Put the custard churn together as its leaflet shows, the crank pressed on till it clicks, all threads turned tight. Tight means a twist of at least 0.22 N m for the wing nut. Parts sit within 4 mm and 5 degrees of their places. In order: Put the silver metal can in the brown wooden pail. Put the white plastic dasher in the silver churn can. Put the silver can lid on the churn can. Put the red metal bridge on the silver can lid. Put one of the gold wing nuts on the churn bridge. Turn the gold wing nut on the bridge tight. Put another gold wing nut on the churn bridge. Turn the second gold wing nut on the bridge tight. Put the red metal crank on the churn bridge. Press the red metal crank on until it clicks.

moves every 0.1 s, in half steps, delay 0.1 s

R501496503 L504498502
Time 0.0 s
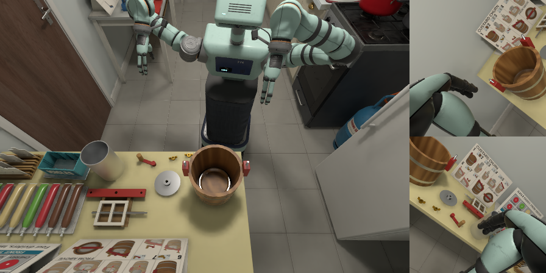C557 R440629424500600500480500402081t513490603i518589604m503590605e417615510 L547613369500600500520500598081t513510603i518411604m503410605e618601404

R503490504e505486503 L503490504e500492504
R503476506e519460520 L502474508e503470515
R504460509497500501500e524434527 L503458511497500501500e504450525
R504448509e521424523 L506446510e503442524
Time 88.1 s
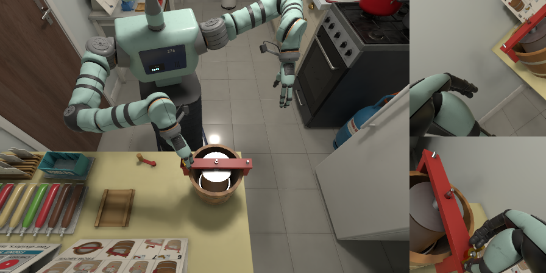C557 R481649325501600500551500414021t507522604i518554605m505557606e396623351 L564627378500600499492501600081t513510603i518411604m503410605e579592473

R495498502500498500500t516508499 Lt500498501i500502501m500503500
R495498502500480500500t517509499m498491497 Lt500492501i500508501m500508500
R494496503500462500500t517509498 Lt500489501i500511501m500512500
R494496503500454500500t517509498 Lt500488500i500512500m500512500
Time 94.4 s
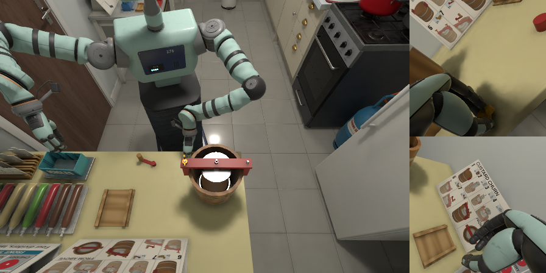C557 R386628330501600500541500409017t513525604i518554605m504554605e329585409 L477707359500600500501500600011t513476604i518453606m503451605e544629389

L502434501500506500500e512446500
L502410501500512500500e514426503
L502394501500516500500t501494499e518416510
L504382500500518500500e526408519
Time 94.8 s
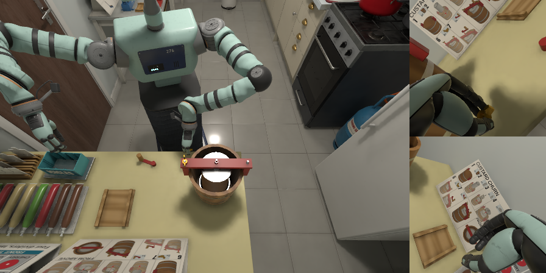C557 R386628330501600500541500409017t513525604i518554605m504554605e329585409 L477691359500600500507500600011t513476604i517453605m503451605e546618390

L512378495500522500500t501493498i500505498e533406532
L520380488500526500500
L535386478503528499500
L551394469503528499500
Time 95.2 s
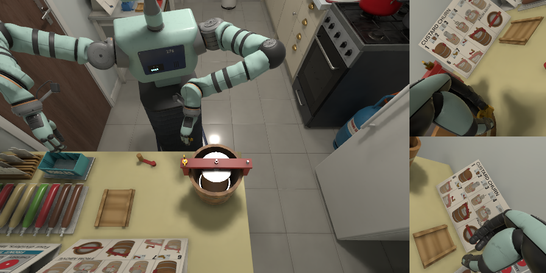C557 R386628330501600500541500409017t513525604i518554605m504554605e329585409 L480666357500600500525500597011t513475604i518453605m503451605e553599396

L567406457500528500500
L579420448500528500500
L586434443500530500500
L590444440500530500500
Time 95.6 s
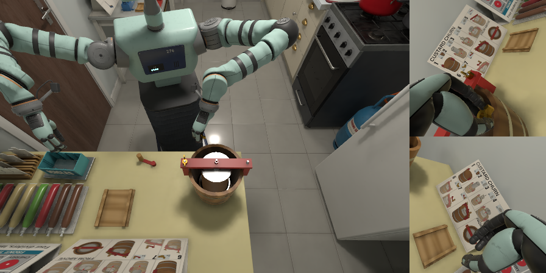C557 R386628330501600500541500409017t513525604i518554605m504554605e329585409 L495647347500600501545499589011t513475604i518453605m503451605e563590410

L594450437500528500500
L594456437500526500500
L592462441498524499500
L587468445499522497500
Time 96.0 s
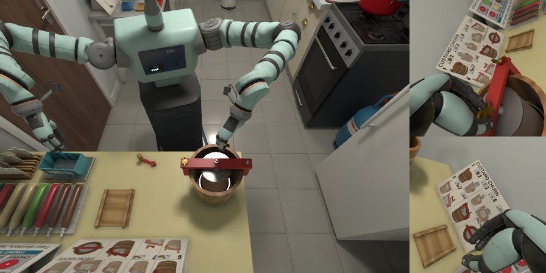C557 R386628330501600500541500409017t513525604i518554605m504554605e329585409 L515637332500600501562499578011t513475604i518453605m503451605e567593413

L573480454499518497500
L560496462498512499500
L539520476498508499500
L520540488499506497500
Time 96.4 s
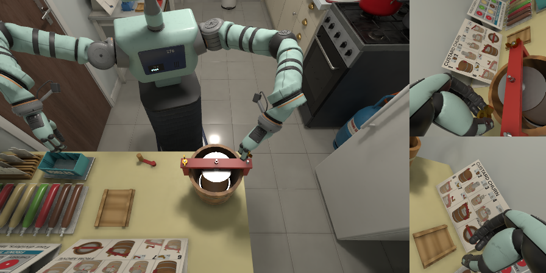C557 R386628330501600500541500409017t513525604i518554605m504554605e329585409 L531635322500600501571499570011t513475604i518453605m503451605e565598408

L509538496501504498500
L504528502
L500514504498502499500
hold
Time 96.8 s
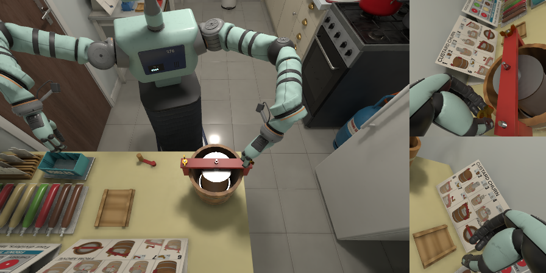C557 R386628330501600500541500409017t513525604i518554605m504554605e329585409 L532643321501600502573498568011t513475604i518453605m503451605e564603406

hold
hold
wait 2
L498498504
hold
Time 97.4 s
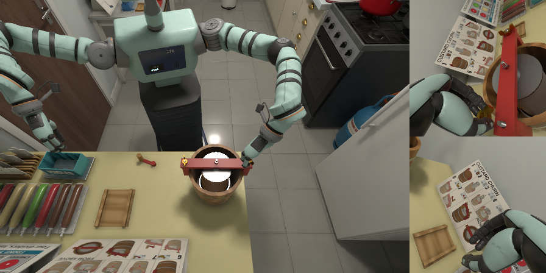C557 R386628330501600500541500409017t513525604i518554605m504554605e329585409 L532643321501600501574499567011t513475604i518453605m503451605e565603406

hold
L501496503
hold
L503500506501500503500
L506504515
L505506516500500504500
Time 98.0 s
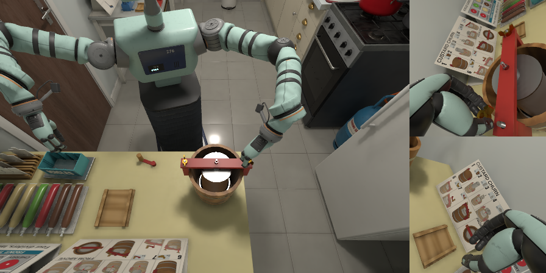C557 R386628330501600500541500409017t513525604i518554605m504554605e329585409 L532643321500600501574499567011t513475604i518453605m503451605e565604406

L503510511
L503510506501500503500
L501510503502500501500
L501510503
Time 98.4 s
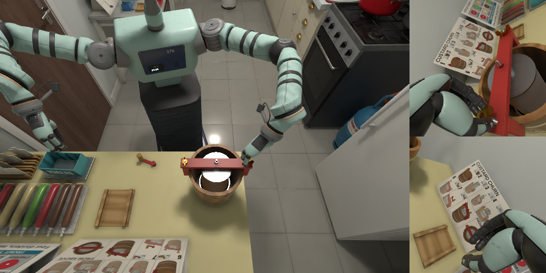C557 R386628330501600500541500409017t513525604i518554605m504554605e329585409 L533645323498600501574501568011t513475604i518453605m503451605e567605408

L500508504
L500508504
L501510503
L499508502
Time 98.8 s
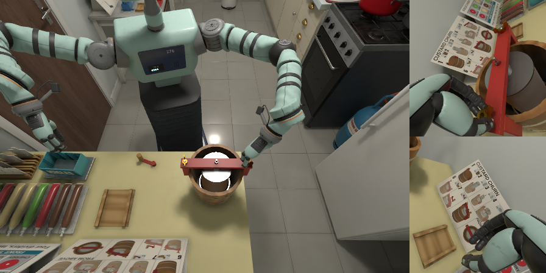C557 R386628330501600500541500409017t513525604i518554605m504554605e329585409 L533648323498600502574500568011t513475604i518453605m503451605e567607408

Le496498498
L501498503
hold
hold
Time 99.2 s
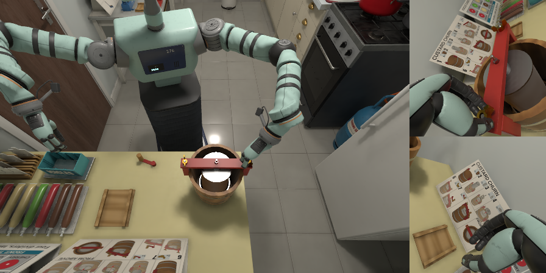C557 R386628330501600500541500409017t513525604i518554605m504554605e329585409 L533650323498600502574500568011t513475604i518453605m503451605e567606408

Lt501497499i500503499m500501500
Lt500500501i500500501m500501500
Lt500501500i500499500m500499500
Lt500501500i500498500m500498500
Lt500502499i500498499m500497499
Lt500503500i500497500m500497500
Lt500508500i500488500m500490500
Lt500513500i500483500m500485500
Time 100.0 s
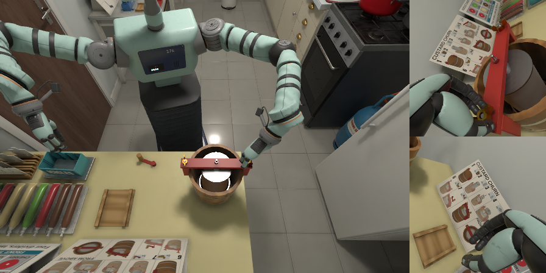C557 R386628330501600500541500409017t513525604i518554605m504554605e329585409 L533650323498600502574500568018t513479604i518450605m503447605e567607408

Lt500513500i500483500m500485500
Lt500507500m500490500
hold
hold
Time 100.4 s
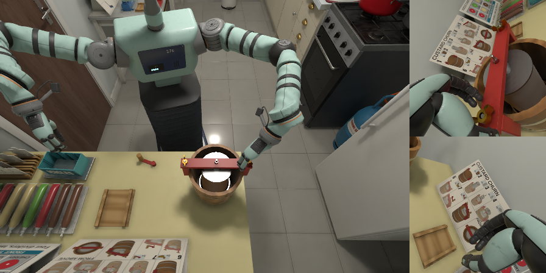C557 R386628330501600500541500409017t513525604i518554605m504554605e329585409 L533650323498600502574500568047t513491604i518431605m503431605e567606408

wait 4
L497490480497494496500
L495482459496490495500
L493486459497488496500
L491494470498488499500
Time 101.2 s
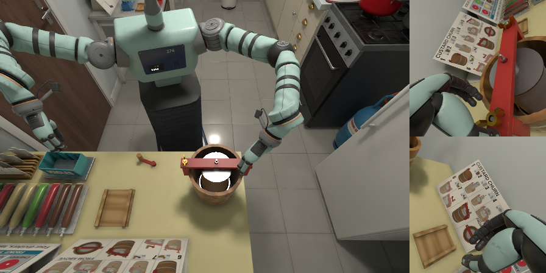C557 R386628330501600500541500409017t513525604i518554605m504554605e329585409 L533648319500600501571500570048t513491604i518431605m503431605e564606405

L488496480498488499500
L484496484498488499500
L478498490498488499500
L476498498500488500500t500495500
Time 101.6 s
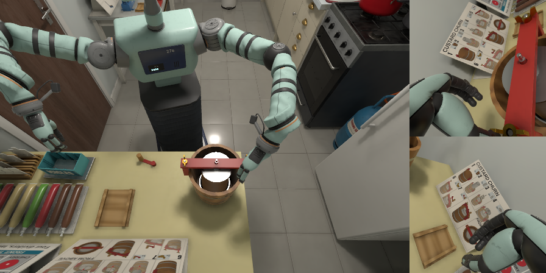C557 R386628330501600500541500409017t513525604i518554605m504554605e329585409 L530648313500600500565500576051t512494604i518431605m503431605e560605401

L476496507500488500500t501495500
L479496513500488500500t503494500
L486496522500488500500
L492496527499488502500t504497500e514484519
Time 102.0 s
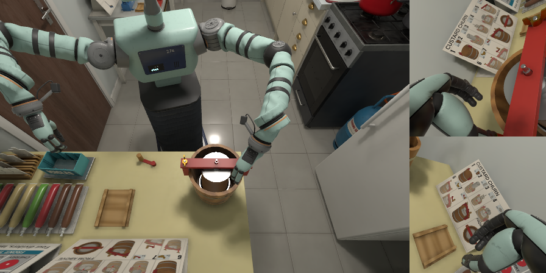C557 R386628330501600500541500409017t513525604i518554605m504554605e329585409 L525648313501600500557499582048t510491604i518431605m503431605e560603402

L502498529500488500500t504499500e514484519
L511498526500490500500t504501501e515488522
L518498521500490500500t504503501
L524498518500488500500t503505501
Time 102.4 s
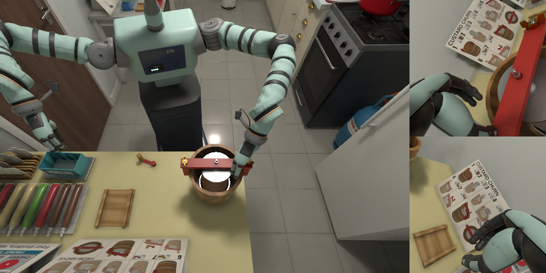C557 R386628330501600500541500409017t513525604i518554605m504554605e329585409 L525648318501600500550500586042t513486604i518431605m503431605e564599406

L528498511500488500500t501506500
L530498503500488500500t500507500
L532498495500488500500t498507500
L529498489500488500500t497506500
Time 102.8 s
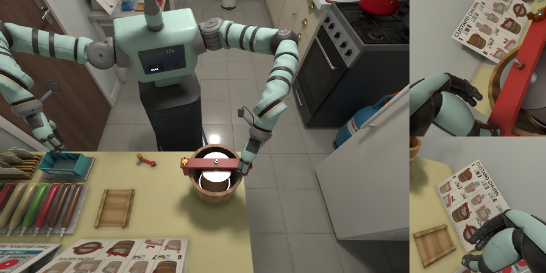C557 R386628330501600500541500409017t513525604i518554605m504554605e329585409 L531648320501600500542500591045t517488605i518431605m503431605e566598409

L521498482500488500500t495506499
L515498476500490500500t494503499
L506498473500490500500t493500499
R501498503 L497498476498488499500t493497500
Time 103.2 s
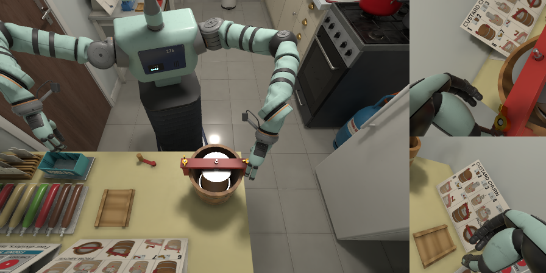C557 R386628330501600500541500409017t513525604i518554605m504554605e329585409 L535648316500600501534499594053t516497604i518431605m503431605e565599407

L488496480498488499500t494495500
L484496484497490501500t497494500
L477496492497490501500t499493500
L477496501500488500500t502492501
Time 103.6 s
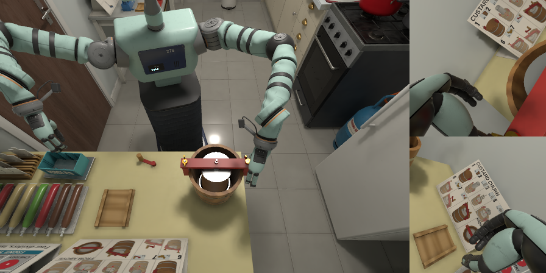C557 R386628330501600500541500409017t513525604i518554605m504554605e329585409 L534648311500600500526500597053t508496604i518431605m503431605e561598404

L477498508500488500500t504493501
L478498515500488500500t505494501
L483498523500488500500t506496500e500478509
L492496527500488500500t507498500
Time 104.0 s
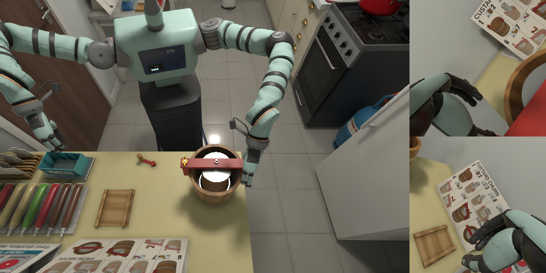C557 R386628330501600500541500409017t513525604i518554605m504554605e329585409 L529648312500600500517500599046t508489604i518431605m503431605e560596403

L502496529500488500500t506501500
L510498528500488500500t505503500
L518498526500488500500t503505501
L523498520500488500500t502506501
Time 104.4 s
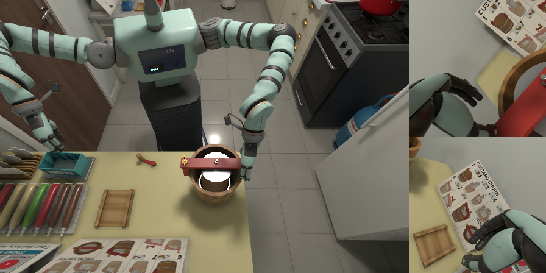C557 R386628330501600500541500409017t513525604i518554605m504554605e329585409 L529648317500600500508500600042t514485604i518431605m503431605e562591407

L529498514500488500500t500507500
L531498506502490501500t498507500
L531498497502490501500t496507500
L528498490500488500500t495506500
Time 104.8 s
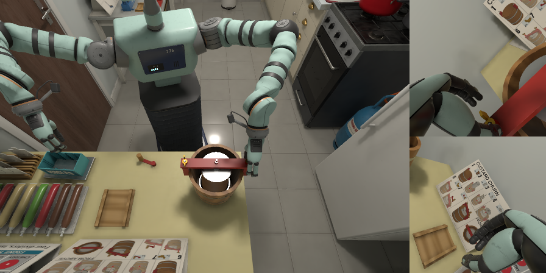C557 R386628330501600500541500409017t513525604i518554605m504554605e329585409 L534648319500600500499500600046t518489605i518431605m503431605e564591410

L525498484499488497500t493503500
L516498479498490499500
L506498476500490500500t493497499
L500498475500488500500t495494499
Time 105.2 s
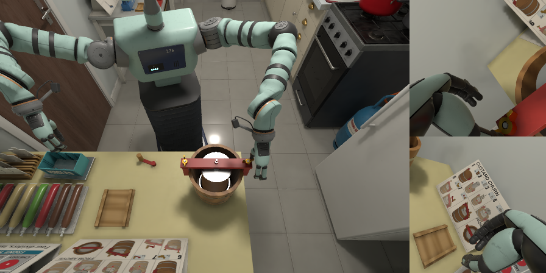C557 R386628330501600500541500409017t513525604i518554605m504554605e329585409 L539648316500600500490500599055t515498605i518431605m503431605e562591408

L490496481498488499500t496492500
L483496486498490499500t499492500
L481496494498488499500t502492500
L479496500500488500500t504493500
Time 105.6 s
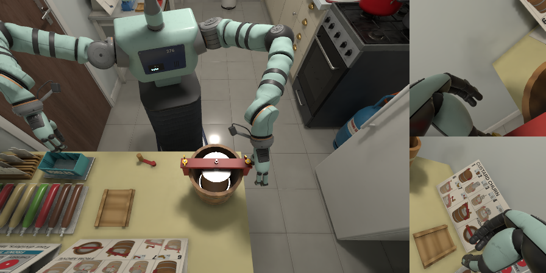C557 R386628330501600500541500409017t513525604i518554605m504554605e329585409 L537648311500600500481500598051t507494604i518431605m503431605e558591403

L485496503t505494501
Lt506496501
Lt506499501
Lt506501500
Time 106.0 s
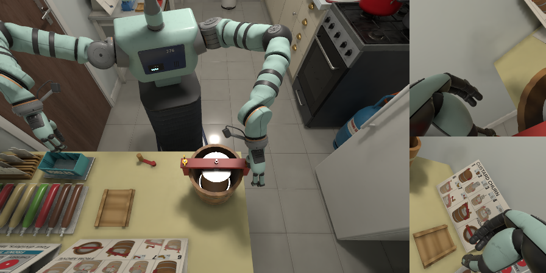C557 R386628330501600500541500409017t513525604i518554605m504554605e329585409 L534648311500600501476500597044t509487604i518431605m503431605e556590402

Lt505502500
Lt505503500
hold
L497498505498498499500t503503500
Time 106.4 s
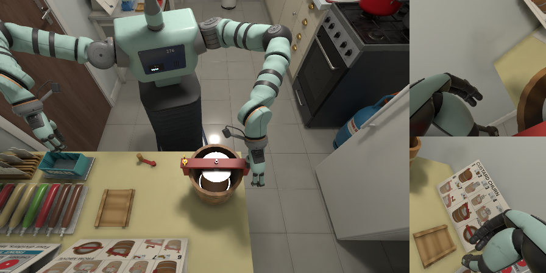C557 R386628330501600500541500409017t513525604i518554605m504554605e329585409 L534648311500600501477500597044t513488604i518431605m503431605e556590402

L490498510500494500500t502503500
L484498516500490500500t502504500
L487498523500488500500t502504501e493484501
L493496526500488500500t501504501e495482504
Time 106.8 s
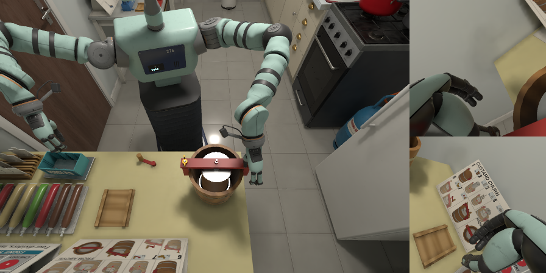C557 R386628330501600500541500409017t513525604i518554605m504554605e329585409 L533648312501600500473500596046t514489604i518431605m503431605e556589402

L502496529500488500500t500504500
L510498531500488500500t499504500
L520498527500488500500
L525498521500488500500t498504500
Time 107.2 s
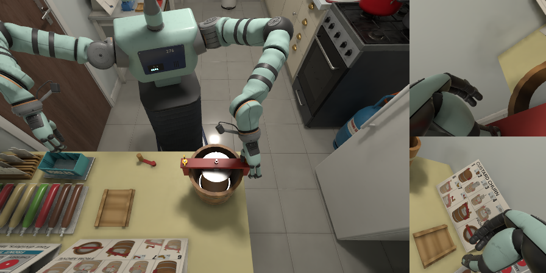C557 R386628330501600500541500409017t513525604i518554605m504554605e329585409 L532648318501600500464500593047t516490605i518431605m503431605e557585405

L529498514500488500500t497504500
L531498506500488500500t496503499
L530498499500488500500t495502499
L528498490500490500500t494500499
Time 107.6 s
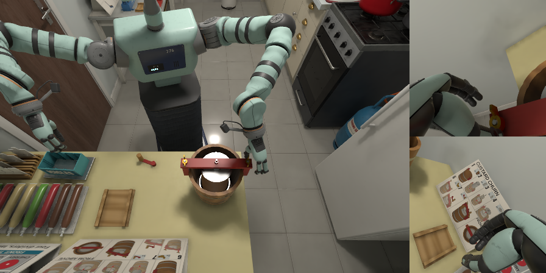C557 R386628330501600500541500409017t513525604i518554605m504554605e329585409 L538648320500600500455500589051t516494605i518431605m503431605e559585407

L523498483500490500500t494497500
L513496480500488500500t495495500
L505496478500488500500t497493500
L496498477500490500500t499492500
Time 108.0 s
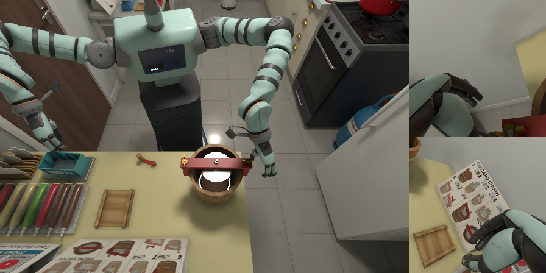C557 R386628330501600500541500409017t513525604i518554605m504554605e329585409 L542648317500600501447499585054t510497604i518431605m503431605e557586405

L489498483498490499500t502492500
L482496488498488499500t504492500
L478496495498488499500t505494501
L476498503500488500500t505496501
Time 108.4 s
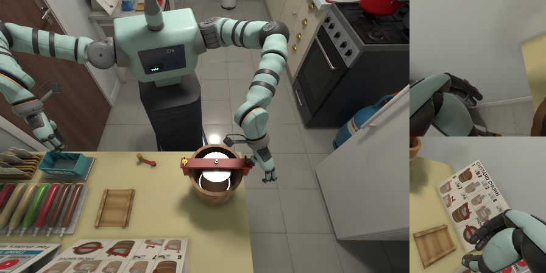C557 R386628330501600500541500409017t513525604i518554605m504554605e329585409 L540648312500600501440500580047t508491604i518431605m503431605e552587400

L476498510500488500500t506499501
L479498518500488500500
L484498525500488500500t505503500
L493498530500488500500t504505500
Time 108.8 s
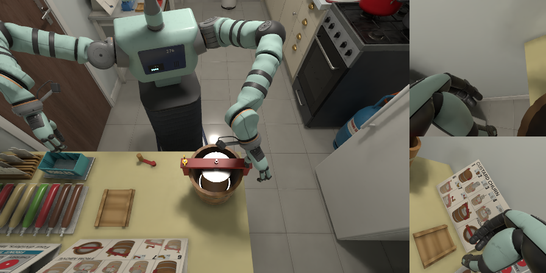C557 R386628330501600500541500409017t513525604i518554605m504554605e329585409 L536648314500600501434500575042t512485604i518431605m503431605e549585398

L501498532500488500500t502506500
L508498532500488500500t501507500e500484509
L517498528500488500500t499508500
L524496522500490500500t497507500
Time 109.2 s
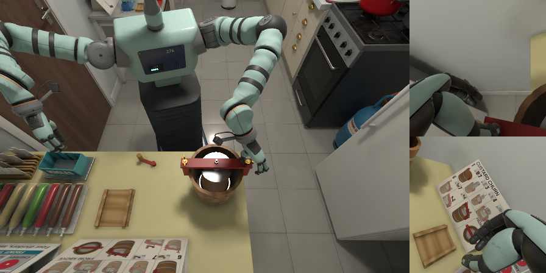C557 R386628330501600500541500409017t513525604i518554605m504554605e329585409 L535649319500600500427500568044t517487604i518431605m503431605e549581401

L528496515500490500500t495506500
L531498510500488500500t494504500
L531498501500488500500t493501500
L529498493502488501500t493498500
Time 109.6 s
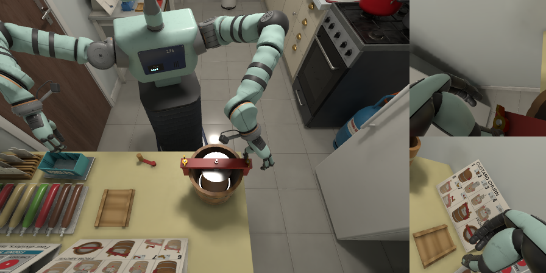C557 R386628330501600500541500409017t513525604i518554605m504554605e329585409 L540648322500600500421500562053t517496604i518431605m503431605e551580403

L522498485500488500500t494495500
L515498481500490500500t495493500
L507498479501490498500t498491500
L498498478498488499500t501490500
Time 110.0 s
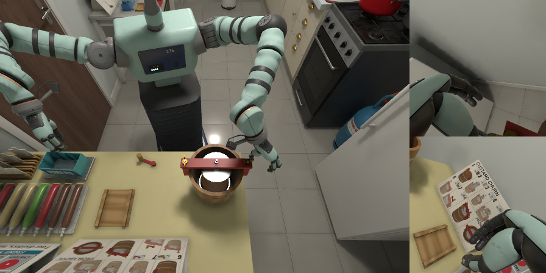C557 R386628330501600500541500409017t513525604i518554605m504554605e329585409 L545649319499600501416499554055t509498604i518431605m503431605e549582400

L489498483498488499500t504491500
L486496488500490500500t505493500
L491488495t506496500
L496480500t505496500i500504500m500504500
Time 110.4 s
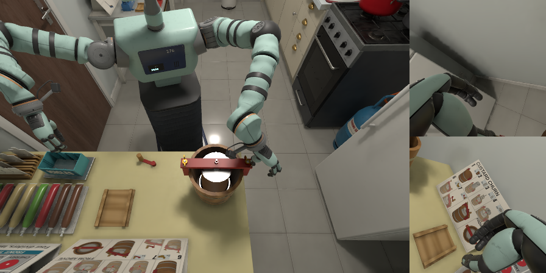C557 R386628330501600500541500409017t513525604i518554605m504554605e329585409 L543648315500600501412499547045t508488604i518431605m503431605e544584396

L497472505t503494501i500510500m500509500
L493470512t501490501i500512500m500512500
L484474521i500511500m500511500
L476482530t501493498i499504499m500502499
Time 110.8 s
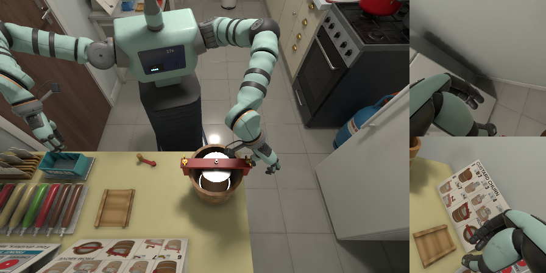C557 R386628330501600500541500409017t513525604i518554605m504554605e329585409 L542644315500600501412500547030t512481605i518439605m503438605e543581397

L472490535t501500500i500501500m500501500
L473494533t500497499i500503500m500501500
L479494525t502482494i500513496m500508498
L486496517t500502500i500500501m500500501
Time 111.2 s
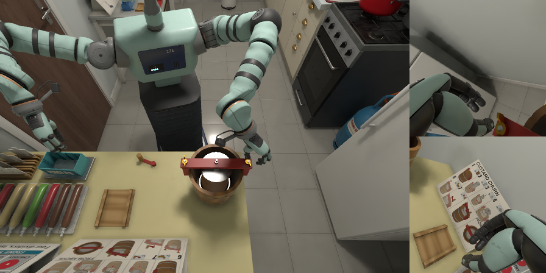C557 R386628330501600500541500409017t513525604i518554605m504554605e329585409 L536641322500600500412500547021t513476604i518444605m503443605e544577400

Lt500500501i500501500m501500500
Lt499509503i500494502m500499501
Li500498500
hold
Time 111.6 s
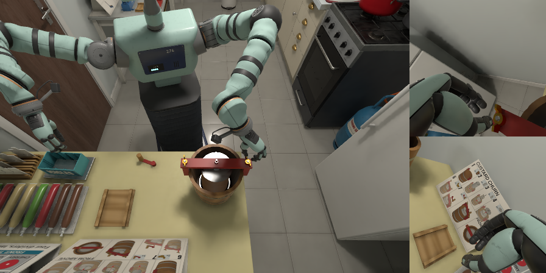C557 R386628330501600500541500409017t513525604i518554605m504554605e329585409 L534641324500600501412500547014t513473604i518448605m504445605e543575400

L503500504500494500500
L503508504500482500500
L503518504500474500500
L503524504500482500500
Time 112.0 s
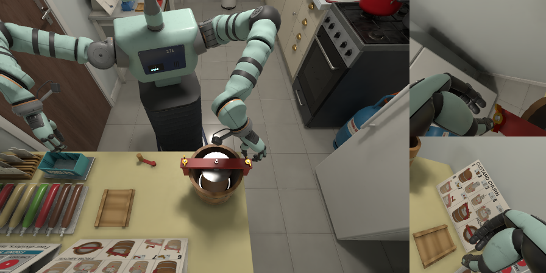C557 R386628330501600500541500409017t513525604i518554605m504554605e329585409 L534642324500600501409500541017t513475604i518446605m503446605e542576399

L503524504498492499500
L503520504
L502514505500506500500
L503508504500530500500
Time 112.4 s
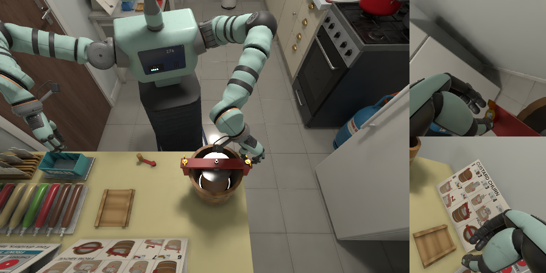C557 R386628330501600500541500409017t513525604i518554605m504554605e329585409 L534648324500600500406500533017t513475604i518446605m503446605e540578397

L502500501500552500500
L504496502499560502500
L503498504499562502500e550512530
L503498504500566500500
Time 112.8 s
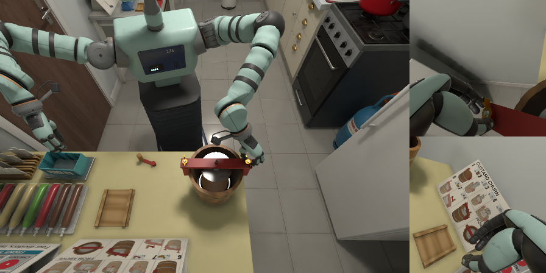C557 R386628330501600500541500409017t513525604i518554605m504554605e329585409 L534649324500600500421500561018t514476605i518446605m503446605e549580401

L504496502500566500500t498499500
L502496501499564502500i500501500
L502498501499564502500i500502500
L504498502499566502500t496498499
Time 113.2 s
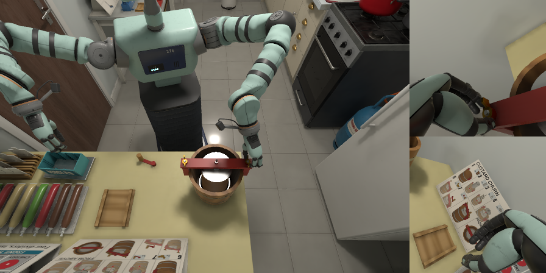C557 R386628330501600500541500409017t513525604i518554605m504554605e329585409 L534649324501600500459500591019t515476605i517445605m503446605e559583408

L504498502499566502500
L504498500500566500500t494498499i501503500
L503498499500564500500i501504500
L503498499499564502500t491498499
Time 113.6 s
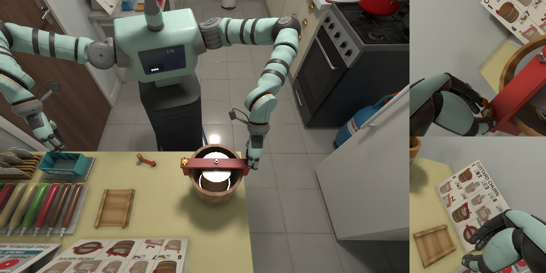C557 R386628330501600500541500409017t513525604i518554605m504554605e329585409 L535649323501600500508500600019t518476605i517444606m503446605e566590413

L503498499501562503500t490497499
L503498499502556501500t488496499i502505499
L502498501500548500500t485496498
L502498501499538502500i502505498
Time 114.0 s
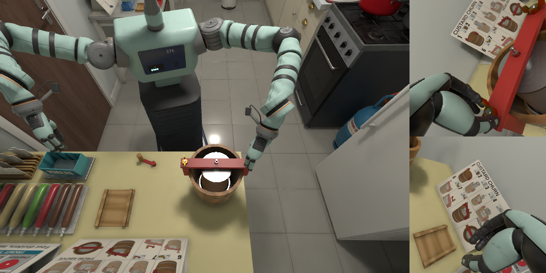C557 R386628330501600500541500409017t513525604i518554605m504554605e329585409 L535649322501600500550499587020t521477605i517444606m503446605e568599412

L502498501499528502500t483496498i502506498
L501498503500516500500t481496498
Lt480497498
Lt489493498i501507498m500502499
